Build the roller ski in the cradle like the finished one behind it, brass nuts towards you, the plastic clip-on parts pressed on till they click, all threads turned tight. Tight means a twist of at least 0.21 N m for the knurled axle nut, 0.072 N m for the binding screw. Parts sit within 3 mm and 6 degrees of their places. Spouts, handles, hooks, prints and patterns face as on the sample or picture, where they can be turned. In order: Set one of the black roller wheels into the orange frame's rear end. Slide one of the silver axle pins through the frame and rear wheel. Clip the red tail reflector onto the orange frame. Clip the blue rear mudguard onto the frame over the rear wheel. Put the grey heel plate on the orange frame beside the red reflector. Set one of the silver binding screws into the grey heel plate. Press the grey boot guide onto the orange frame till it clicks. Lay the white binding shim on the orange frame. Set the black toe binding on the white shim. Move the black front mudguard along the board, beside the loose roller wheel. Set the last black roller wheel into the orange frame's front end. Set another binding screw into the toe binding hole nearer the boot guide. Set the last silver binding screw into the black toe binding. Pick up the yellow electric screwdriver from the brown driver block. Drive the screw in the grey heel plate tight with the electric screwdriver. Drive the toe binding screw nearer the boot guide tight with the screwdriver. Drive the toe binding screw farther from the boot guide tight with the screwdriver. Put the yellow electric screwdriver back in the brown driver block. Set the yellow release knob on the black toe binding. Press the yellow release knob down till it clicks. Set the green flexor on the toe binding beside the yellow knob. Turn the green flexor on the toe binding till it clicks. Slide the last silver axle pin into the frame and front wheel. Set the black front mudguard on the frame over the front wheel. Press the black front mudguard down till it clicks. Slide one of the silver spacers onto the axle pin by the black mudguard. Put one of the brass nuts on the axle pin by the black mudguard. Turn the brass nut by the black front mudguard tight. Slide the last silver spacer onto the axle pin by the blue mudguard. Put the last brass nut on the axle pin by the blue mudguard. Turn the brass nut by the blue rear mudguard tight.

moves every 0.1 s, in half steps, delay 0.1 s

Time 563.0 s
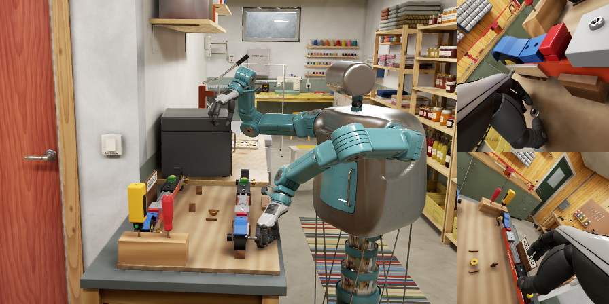C512 R495569708487599488425483436042t515518624i524576625m506575625e529580776 L532650601500600499554500584017t517476607i517431608m506457574e587562577

Lt501495500i501504500
hold
hold
Li500504501
Li500504501
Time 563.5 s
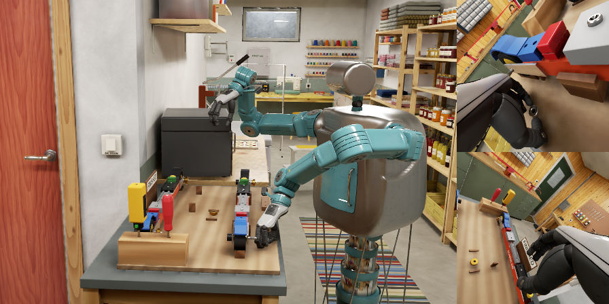C512 R495569708487599488425483436042t515518624i524576625m506575625e529580776 L532650601500600499555501584015t516475606i518434607m506457574e587563577

Li500504501
Lt501496501i500504501
Lt501496500i500504500
Lt501496500i501505500
Lt501496500
Lt501496500i501504500
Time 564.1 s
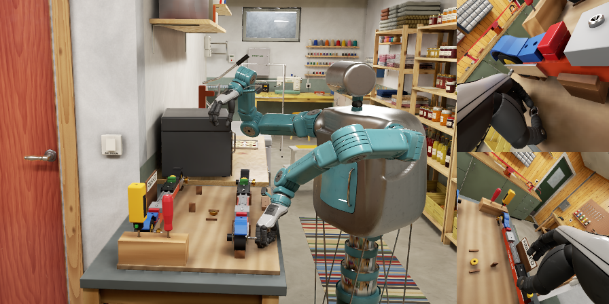C512 R495569708487599488425483436042t515518624i524576625m506575625e529580776 L532650601500600499554501584009t517471606i518438607m506457574e587563577

Li500504500
Lt500498500i499500500
Li500502499m500500499
Lt501497499i501503499m500500497
Lt501498499
Lm500500497
Lm500500497
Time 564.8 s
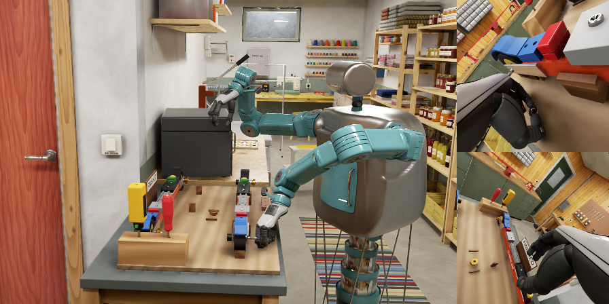C512 R495569708487599488425483436042t515518624i524576625m506575625e529580776 L532650601500600499554501584006t517469606i518439607m506457572e587563577

hold
Lm500500497
hold
Lm500500497
Rt500497501i499504501m500496498
Rt500488502i497514502m499481487
Rt500477501i495524500m499473471 Lm500499498
Rt500474498i494525497m500473456
